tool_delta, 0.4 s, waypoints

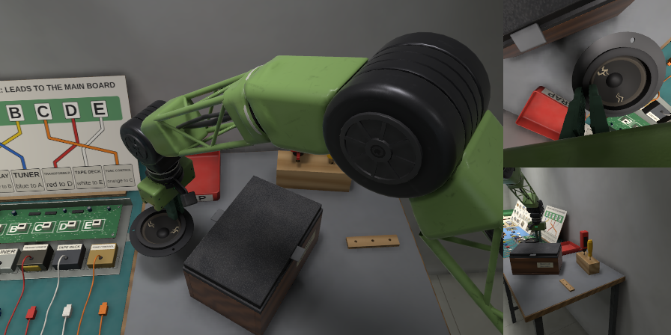R -179 729 554, 1 100 0, -57 1 -82, 9. Base. Camera 840, -2 72 69, 100 2 0

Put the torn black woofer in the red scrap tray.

R463435448500500508491 B500500500
